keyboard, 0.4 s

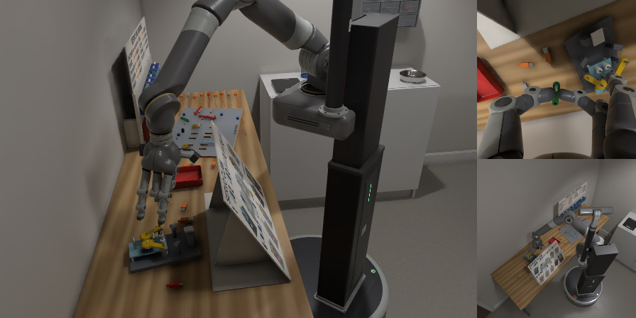R -231 639 927, -8 100 1, -24 -1 -97, 5, tips 0 -16 159, 30 97 176, 0 13 160, -30 96 176. Base. Camera 1611, -2 50 87, 100 4 0

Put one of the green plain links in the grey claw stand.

> d24 r1 s92 e3 j3 x5
